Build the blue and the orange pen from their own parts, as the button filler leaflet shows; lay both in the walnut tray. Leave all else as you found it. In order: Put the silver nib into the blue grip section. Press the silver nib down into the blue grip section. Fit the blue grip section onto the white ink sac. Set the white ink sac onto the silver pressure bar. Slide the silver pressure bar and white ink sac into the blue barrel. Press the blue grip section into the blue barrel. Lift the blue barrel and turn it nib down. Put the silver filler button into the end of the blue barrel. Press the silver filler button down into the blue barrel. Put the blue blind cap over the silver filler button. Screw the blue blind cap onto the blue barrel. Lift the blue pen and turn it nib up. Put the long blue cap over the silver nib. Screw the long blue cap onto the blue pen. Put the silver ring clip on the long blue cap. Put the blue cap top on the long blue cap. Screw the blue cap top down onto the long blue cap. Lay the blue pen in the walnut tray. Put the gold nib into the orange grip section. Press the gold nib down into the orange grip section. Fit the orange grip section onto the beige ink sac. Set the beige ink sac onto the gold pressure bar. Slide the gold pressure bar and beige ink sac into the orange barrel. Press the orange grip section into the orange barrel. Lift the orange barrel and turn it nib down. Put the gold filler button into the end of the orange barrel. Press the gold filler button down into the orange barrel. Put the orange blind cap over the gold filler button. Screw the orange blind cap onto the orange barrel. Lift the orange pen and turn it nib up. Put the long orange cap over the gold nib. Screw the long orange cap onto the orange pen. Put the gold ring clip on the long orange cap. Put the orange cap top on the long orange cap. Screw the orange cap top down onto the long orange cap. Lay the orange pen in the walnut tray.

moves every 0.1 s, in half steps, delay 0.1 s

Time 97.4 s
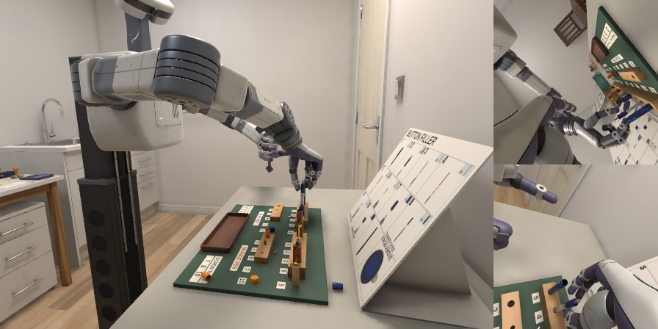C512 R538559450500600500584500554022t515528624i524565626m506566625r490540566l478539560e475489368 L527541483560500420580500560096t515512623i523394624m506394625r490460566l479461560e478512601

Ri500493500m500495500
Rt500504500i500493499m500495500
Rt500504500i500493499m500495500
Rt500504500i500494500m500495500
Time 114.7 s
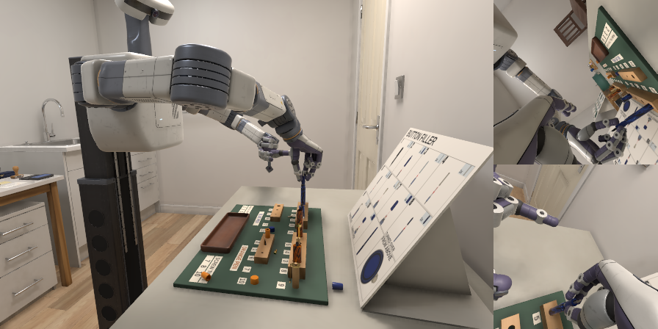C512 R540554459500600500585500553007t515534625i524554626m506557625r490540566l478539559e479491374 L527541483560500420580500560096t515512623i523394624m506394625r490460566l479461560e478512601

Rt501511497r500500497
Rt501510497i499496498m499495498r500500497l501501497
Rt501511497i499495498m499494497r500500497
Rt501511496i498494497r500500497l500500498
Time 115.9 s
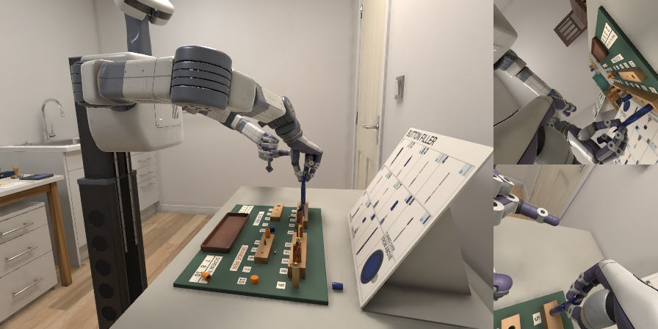C512 R540555460500600500585500553003t515537624i523555625m506555625r490541557l479541552e480492374 L527541483560500420580500560096t515512623i523394624m506394625r490460566l479461560e478512601

R498534500t501515495i499493498m500493497r500501499l500501499
R498536498t502516495r500501499
R498536498t502517494
R498532498r500501499
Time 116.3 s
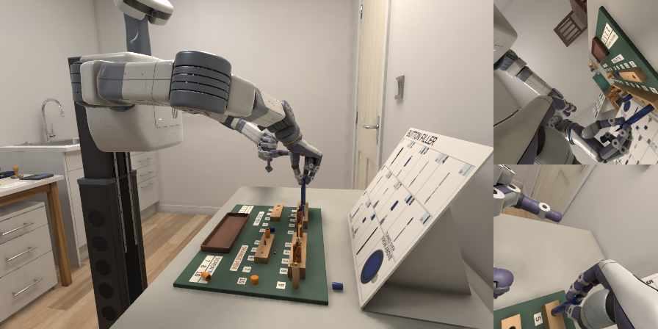C512 R540557460501600501585499553003t515537624i523554625m506555624r490542556l478542551e480494375 L527541483560500420580500560096t515512623i523394624m506394625r490460566l479461560e478512601

hold
hold
R498522498
R496514497t501516494i499495498m499494498
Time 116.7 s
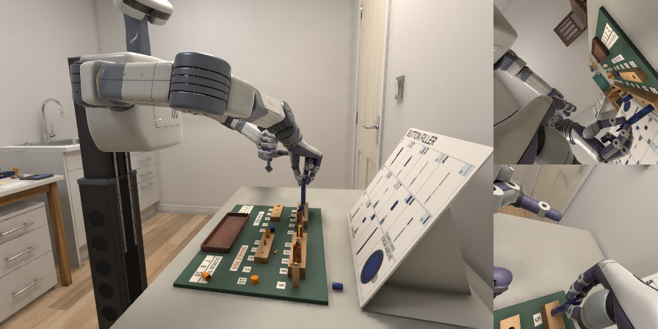C512 R540558460502600501585498553003t515536625i523553625m506554624r490543556l478542551e480494375 L527541483560500420580500560096t515512623i523394624m506394625r490460566l479461560e478512601

R498508500
R498500500t501515495i499496498m500495498
Rt501514495
Rt501513496m500494498
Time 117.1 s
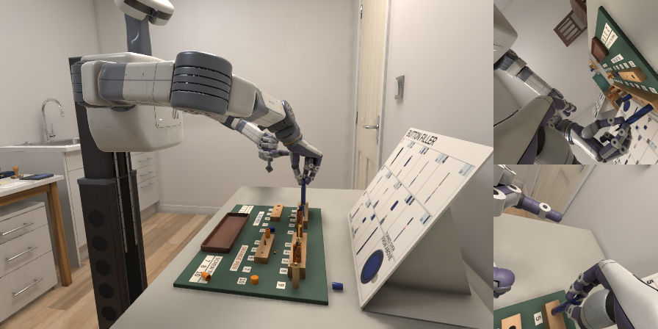C512 R540557460500600500585500553003t515537624i524554625m506555624r490543556l478542551e480493375 L527541483560500420580500560096t515512623i523394624m506394625r490460566l479461560e478512601

R500502500i498494498
hold
R500502500t501510497i499495499m500495498
Rt501512496i499494498m500494497
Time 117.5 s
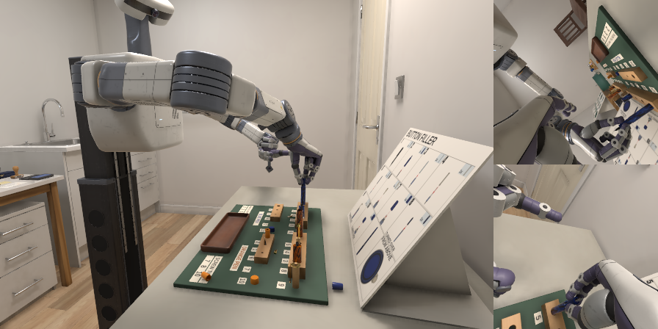C512 R540557460500600500585500553003t515537624i523555625m506555625r490543556l478542551e480493374 L527541483560500420580500560096t515512623i523394624m506394625r490460566l479461560e478512601

hold
hold
R500494500e502490502 L503502496500502500500t500490501i501514501m500511500
R500484500e500482498 L507504491500506500500t500488501i501515501m500512500
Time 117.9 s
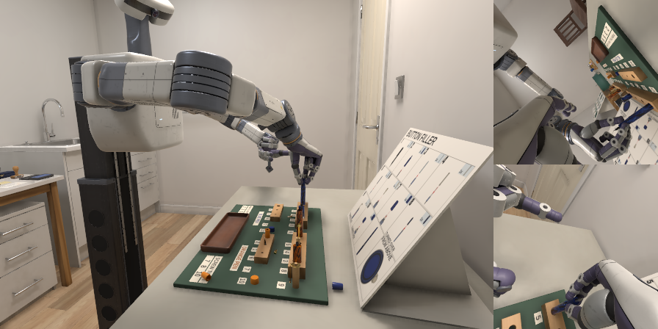C512 R540557460500600500585500553003t515537624i524554625m506555625r490543556l478542551e480493374 L527541483560500420580500560096t515512623i523394624m506394625r490460566l479461560e478512601

R502470500t501510497i499496498m500495498 L512506484500510500500t500487501i500513500m500512500
R500460500t501508498i499497499m500496498 L515506478500512500500t500488500i500511500m500512500
R500442500502498498500 L518506476500512500500t500487500i500512500m500512500
R498434498t500508498 L516508476502512500500t500488500i500512500m500512500
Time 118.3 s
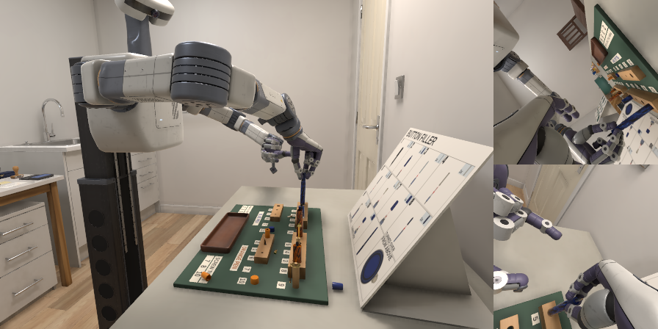C512 R540552459500600500585500553003t515537624i524554625m506555625r490543556l478542551e480489374 L529542480555500417583500555072t515497624i524412625m506409625r490460566l479461560e482514598

R499426496504500499500 L516508476502514500500t500489500i500512500m500512500
R499426496e491462491 L516506476500514500500t500490500i500510500m500512500
R499438496502500498500e493466493 L518506476500514500500t500490500i500505500m500510500
R498454498502500498500e495476495 L515508478500512500500t500496500i500503500m500505500
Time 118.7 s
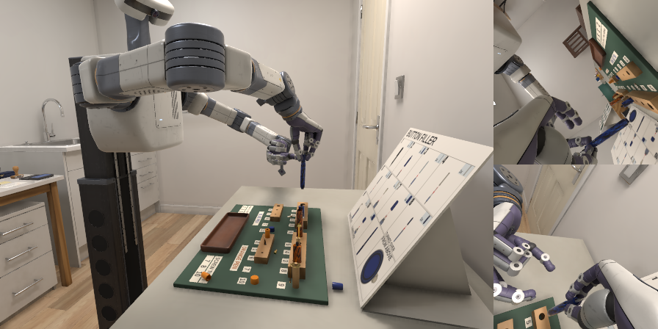C512 R539535459501600503584497554004t516536625i524555625m506555625r490543556l478542551e477481372 L533544474546500411589500546039t515481624i524429625m506426625r490460566l479461560e490516590

R498478498 L515508478500512500500t500497500m500503500
L515508478500512500500i500502500
L515504482500510500500t500494499i500504499m500504499r500500499l500499499
L510504485500508500500t500498500i500501500m500501500r499500500l500499500
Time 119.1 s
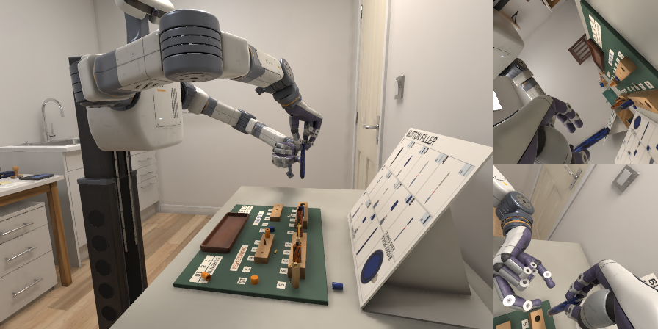C512 R539531459502600504584497554004t516536625i524555625m506555625r490543556l478542551e477479371 L535545469538500408592500538032t515478625i524431625m506430625r490460566l479461560e494517585

Li500499500m500499500r500500501
Lr500500501
hold
hold
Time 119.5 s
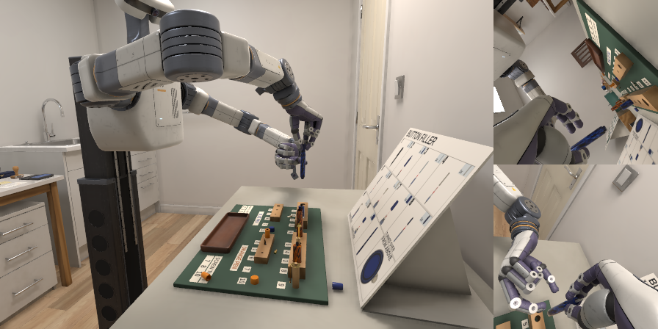C512 R539531459502600504584497554004t516536625i524555625m506555625r490543556l478542551e477479371 L536546467535500406594500535030t515475624i524431625m506431625r490460566l478460560e496518582

L503500492500500502500
L504500484
L507500479502500502500
L507502477502500502500
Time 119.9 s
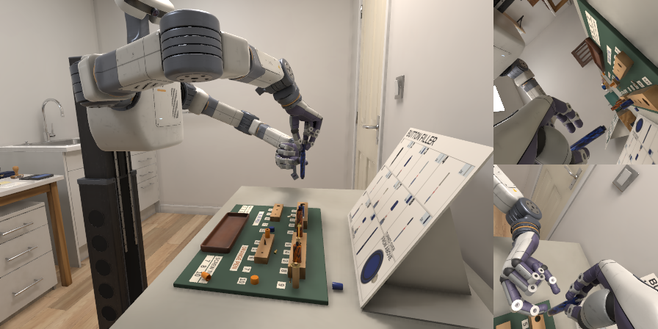C512 R539531459502600504584497554004t516536625i524555625m506555625r490543556l478542551e477479371 L537546466535500406594501535030t515476625i524431625m506430625r490460566l478460560e497518581

L507502479
L505502482
L506500487
L505500491
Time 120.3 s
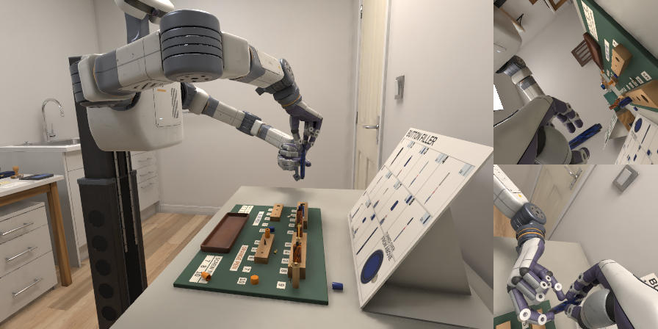C512 R539531459502600504584497554004t516536625i524555625m506555625r490543556l478542551e477479371 L538546461535501406594501535030t515476625i524431625m506430625r490460566l478460560e499519577

hold
hold
hold
Lt500494500i500505500m500505500
hold
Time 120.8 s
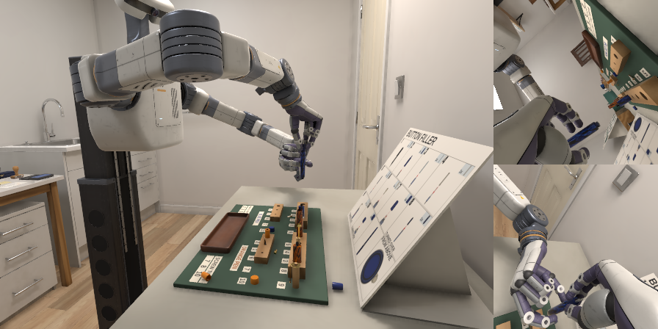C512 R539531459502600504584497554004t516536625i524555625m506555625r490543556l478542551e477479371 L539546460535501406594501535030t515476625i524431625m506430625r490460566l478460560e500519576

Lt500494500i500505500m500505500
Lt500495500i500505500m500505500
Lt500496500i500505500m500505500
Lt500495500i500505500m500505500
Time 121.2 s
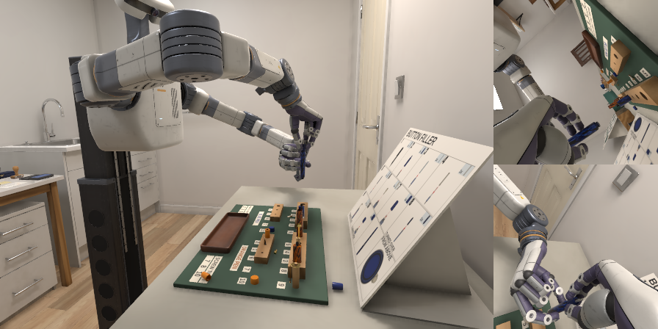C512 R539531459502600504584497554004t516536625i524555625m506555625r490543556l478542551e477479371 L539546460535501406594501535016t515468625i524438625m506437625r490460566l478460560e500519576

Lt500495500i500505500m500505500
Lt500499500i500502500m500501500
Lt500495498i499502499m500502498r500500499
Lt501490496i499504498m500504497r500500497l500500498
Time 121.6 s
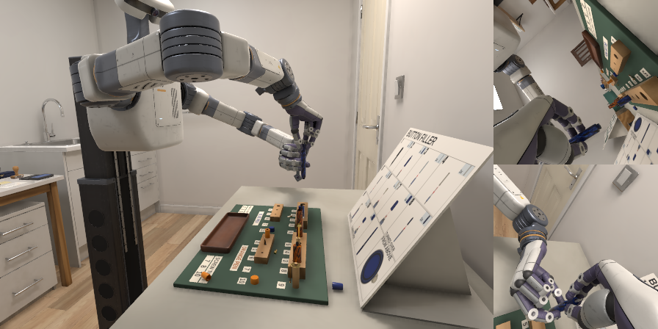C512 R539531459502600504584497554004t516536625i524555625m506555625r490543556l478542551e477479371 L539546460535501406594501535012t515467625i524441626m506440626r490460566l478460560e500519576

Lt501489496l501500497
Li499505498m500505498r500500497
Lr500500497l501499498
Lr500500497l501500498
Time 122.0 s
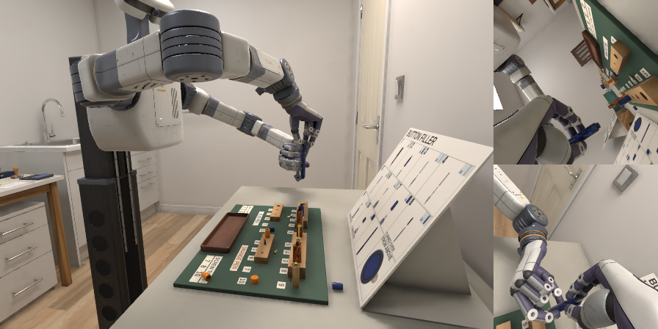C512 R539531459502600504584497554004t516536625i524555625m506555625r490543556l478542551e477479371 L539546460535501406594501535010t515465624i524441625m506440625r490460563l479460557e500519576

Lr500500497l500500498
Rt500504499i499498499m500498499
Rt500499500i500499500m500499500 Lr500499497l500500498
Rt500498500i500502500m500502500
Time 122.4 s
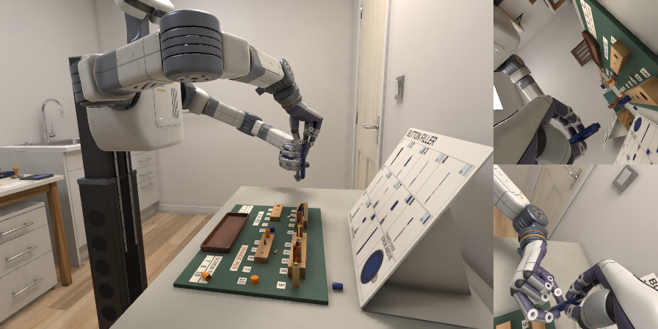C512 R539531459502600504584497554004t516536625i524555625m506555625r490543556l478542551e477479371 L539546460535501406594501535010t515465624i524441625m506440625r490460560l479460555e500519576

Rt500496500i500504500m500505500 Lr500499497l500499498
Rt500491500i501512500m500512500r500499502l500499501
Rt500491499i500513499m500512500r500497503l501498505
Rt500494499i500508500m500507500r500498506l500499503 Lr500499499l500499499
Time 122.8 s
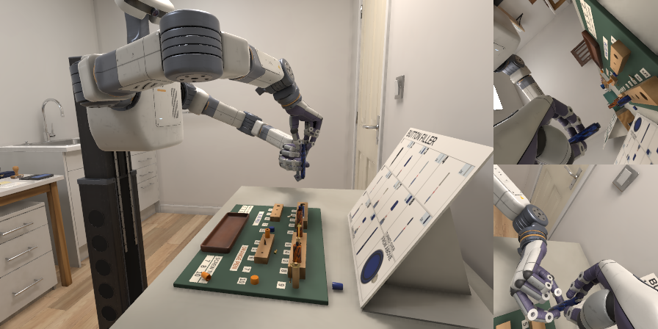C512 R539531459502600504584497554019t515529625i524562625m506563625r490542557l478541552e477479371 L539546460535501406594501535010t515465624i524441625m506440625r490459557l478459552e500519576

Rr500499504l501499505
Rl500499504
Rt500501500r500500502 Lr499498499l500500499
Rr500500502l500499502
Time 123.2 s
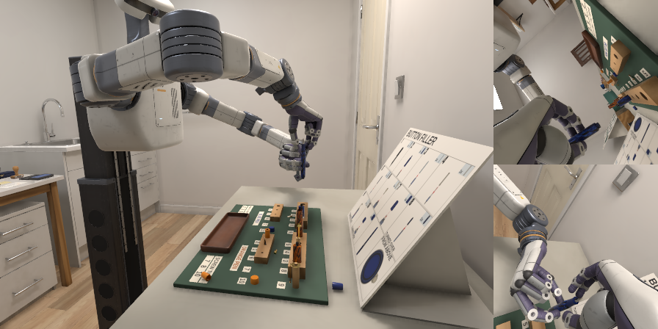C512 R539531459502600504584497554027t515526624i524568625m506568625r490540561l479540557e477479371 L539546460535501406594501535010t515465624i524441625m506440625r490458556l478458552e500519576

Rr500500502
Rr500500502l501500501
Rr500500502
R500496500r500500502
R500490500
R500478500
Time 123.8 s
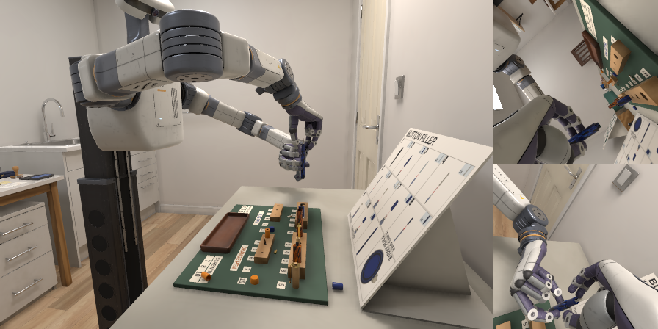C512 R539530459502600504584497554026t516527624i524568625m506568625r490540565l479539559e477479371 L539546460535501406594501535010t515465624i524441625m506440625r490457556l478458551e500519576

R500466500
R500462500
R500466500
R500478500
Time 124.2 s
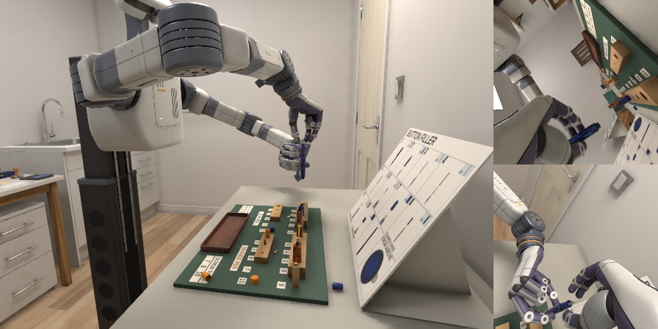C512 R539524459502600504584496554026t516527624i524568625m506568625r490540566l479539559e477476371 L539546460535501406594501535010t515465624i524441625m506440625r490457556l478458551e500519576

hold
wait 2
Rt500498501i500502501m500499500
Rt499491502i499511502m499492496
Rt499477502i496524502m499479478
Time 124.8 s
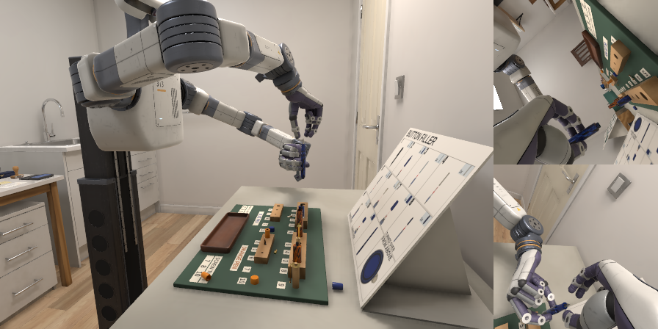C512 R539522459502600504584497554028t515525625i524569626m506567625r490540566l479539559e476475371 L539546460535501406594501535010t515465624i524441625m506440625r490457556l478458551e500519576

Rt500468499i493531498m499478462
Rt500471497i493526496m502487459
Rm501497477
Rt500492498m500498490
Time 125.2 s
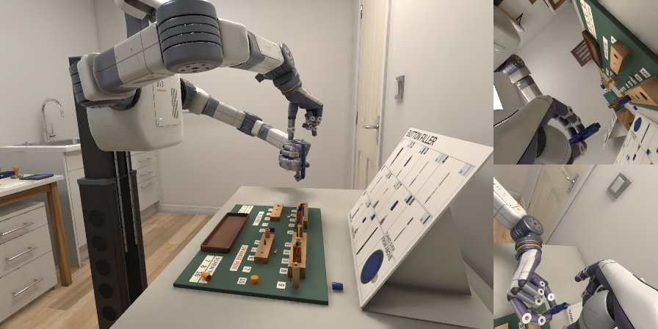C512 R539522459502600504584497554066t515492624i517603625m506544582r490540566l479539559e476475371 L539546460535501406594501535010t515465624i524441625m506440625r490457556l478458551e500519576

Rm500500495
hold
R496492497498496500500t500511501i499489501m500501497
R491476493496490497500i499488502
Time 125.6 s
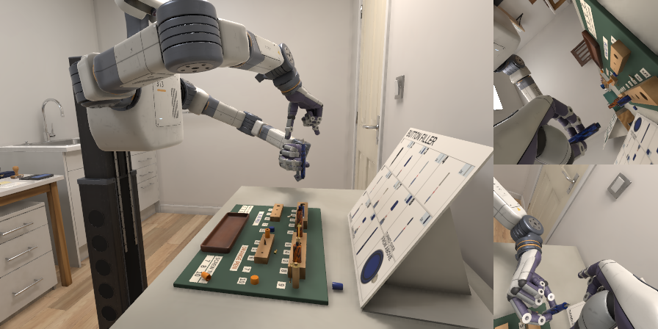C512 R539522459502600504584497554072t515488623i516606624m506544575r490540566l479539559e476475371 L539546460535501406594501535010t515465624i524441625m506440625r490457556l478458551e500519576

R478452485495480495500t500513500i499487500 L500500500500500502500
R464428473489468492500t500510496i500487490e469464473 L498498500501500506500
R453422461485458490500t500511490i500488487e459462464 L498498502503500521500
R444432454486452488500t501512483i502489484 L501496506506500541500
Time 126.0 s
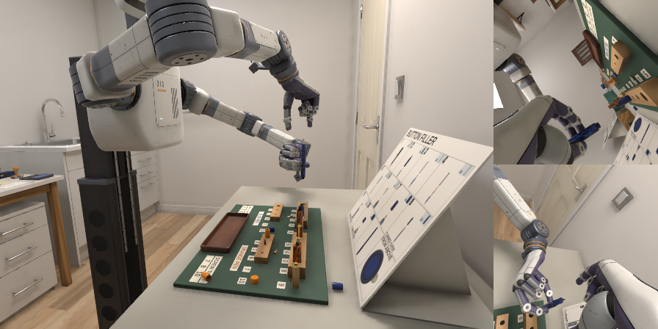C512 R535513455505600499576497565048t515503623i515588623m506544574r490540566l479539559e473471368 L539546460535502406594503535010t515465624i524441625m506440625r490457556l478458551e500519576

R447470450486450486500t501510486i502490491 L503494510507500562500
R455518451488450484500t501511491i502490495 L504494513511500580500
R469568463490450484500t501511497i501491499 L506494515511500591500
R487600480490452482500t501512500 L508494515513500593500
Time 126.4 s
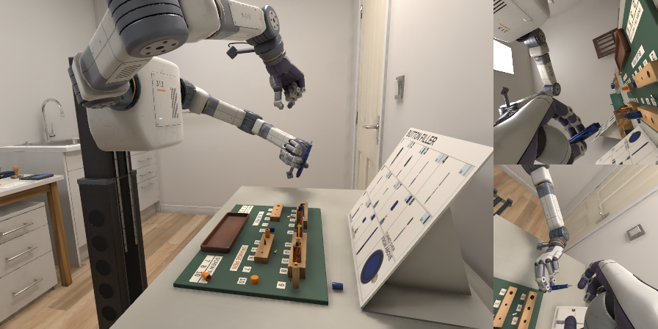C512 R524506445518598493548498588026t516517607i517573608m506544574r490540566l479539559e463471358 L539546462530521407585539536010t515465624i524441625m506440625r490457556l478458551e501517576

R501616494492456485500t501508500i500495500e492562487 L508496515513500593500e508482499
R508622501494462487500t500497500i500499500e499560496 L508498517513498595500e506482503
R512622504495472489500t500497499i501496499m500500498r500500499l500500499e504560503 L508496517511498594500e506486501
R513620508497484493500t500499500i500498500m501500500r500500501l500500501e511558510 L508498515511500594500
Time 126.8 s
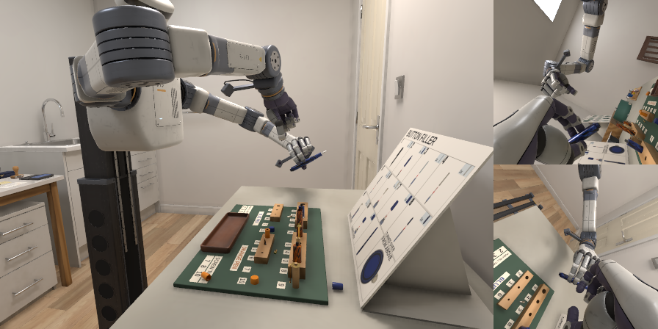C512 R524528443530595495518499598013t517528607i517567608m506544574r490540566l479539559e460484354 L540545466507543410542581542010t515465624i524441625m506440625r490457556l478458551e502513576

R515616510t500503500m500500501e514552514 L508500515513500593500
R515610510500498498500t500504500m500500501r500500501l500500501 L508500515513500593500
R515600510t500501499i500498499l500500499 L508502515513500595500
R513586510t500502500i500499500l500500499 L508502515513500595500
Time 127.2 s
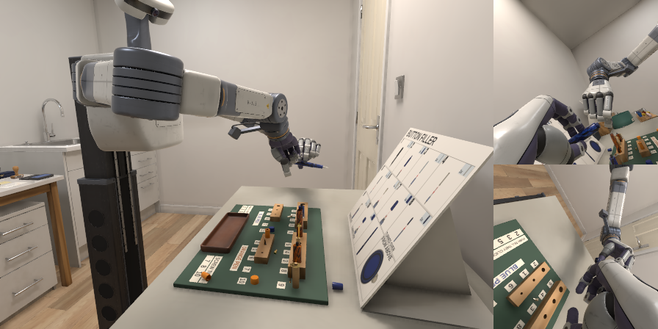C512 R527553444534594496510500599012t517527606i517565608m506543574r490540566l479539560e463496357 L540545469476545414483585550010t515465624i524441625m506440625r490457556l478458551e503510577

R511576510t500501499i500498499r500500499 L506504517513500595500
R511568508t500504499i500496499m500500497r500500497l500500498 L506504517513500593500
R509560507t500501500i500501500m500500501r499500500l501500500 L506506515513500591500e506472503
R505550505m500500501r500500501l500500501 L504506515511500589500e506468503
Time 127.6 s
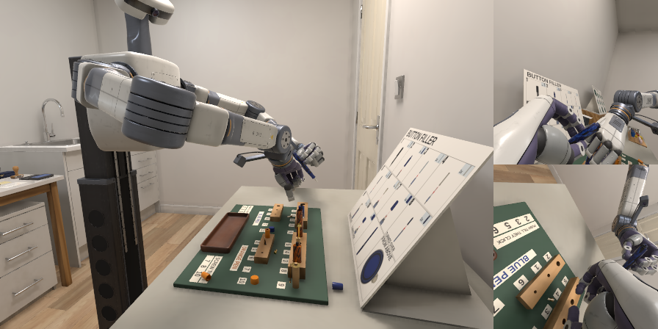C512 R530570446534594497510500599009t517530605i518563607m506543573r490540565l479539559e465505361 L540545473450526418434550556010t515465624i524441625m506440625r490457556l478458551e503507578

R502536502 L502506512509500576500
R500522500 L501504510506500553500
R500510500 L501500506504500529500
L500500502502500512500
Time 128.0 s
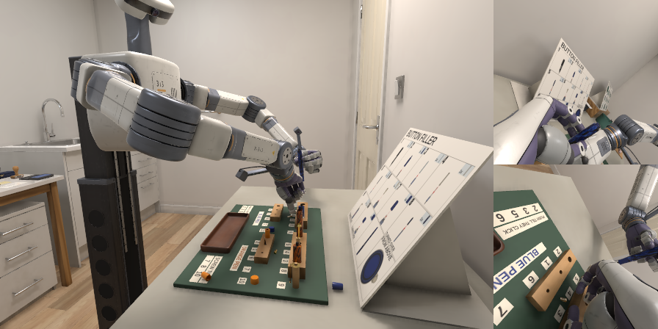C512 R530578447534594496510500599009t517530606i518565607m506543574r490540566l478539560e466509363 L541546475442502419419506558010t515465624i524441625m506440625r490457556l478458551e505502578

hold
hold
hold
R500504500 L500500500
R500512500
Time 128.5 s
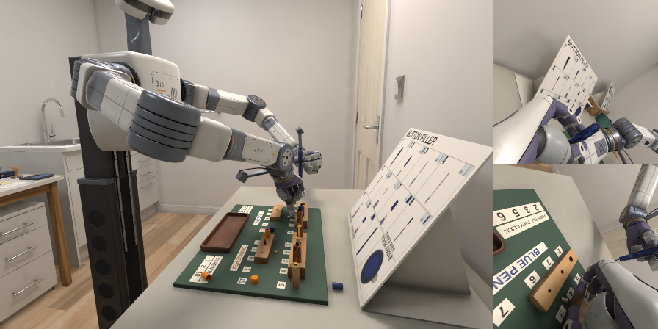C512 R530579447534594497510500599009t517530606i518565607m506543574r490540566l478539560e466510363 L541545476442500419419501558010t515465624i524441625m506440625r490457556l478458551e505502578

R500518500
R500520498
R498518498
R498512500e502500502
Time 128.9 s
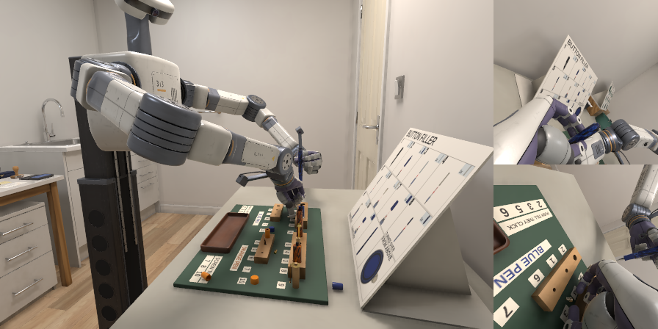C512 R530582447534594497510500599009t517530606i518565607m506543574r490540566l478539560e465511363 L541546476442500419419501558010t515465624i524441625m506440625r490457556l478458551e505502578

hold
R500502500
Ri500500501
hold
R500502500t500505500i500496501
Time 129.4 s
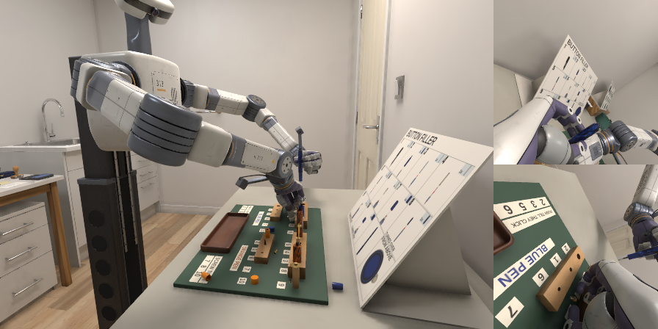C512 R530583447534594497510500599009t517530606i518564607m506543574r490540566l478539560e466511364 L541546476442500419419501558010t515465624i524441625m506440625r490457556l478458551e505502578

Ri500496501
Ri500495500
Ri500495500
Ri500495500
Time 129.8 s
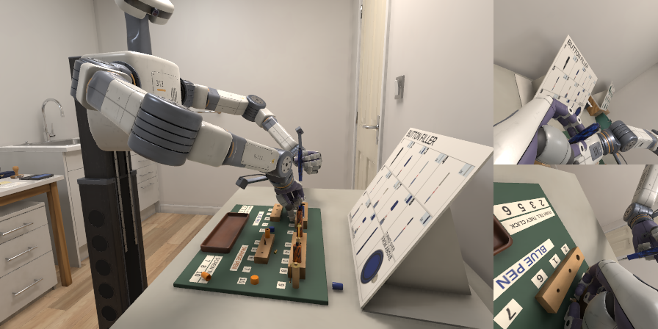C512 R530583447534594497510500599003t517534606i518561608m506543574r490540566l478539560e466511364 L541546476442500419419501558010t515465624i524441625m506440625r490457556l478458551e505502578

Rt500501500i500495500
Rt500497500i500495500
Rt500496500i500495500
Ri500495500
